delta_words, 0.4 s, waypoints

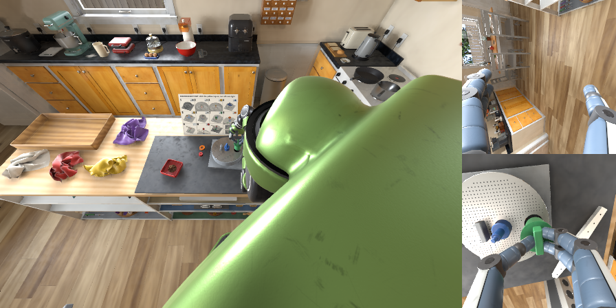R 46 764 614, 9 100 -1, 99 -9 -8, 7, tips 0 -13 144, 12 11 146, -12 11 146. L -544 656 -179, -82 57 9, 57 82 -6, 126, tips 0 75 145, 12 -74 147, -12 -74 147. Base. Head -54 56. Camera 922, 0 83 56, 100 0 0

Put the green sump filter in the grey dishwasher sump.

R left 3 down 13 tipnear 1 tipright 1 close 7t500514493i500488495m500488495 L right 0 B500500500
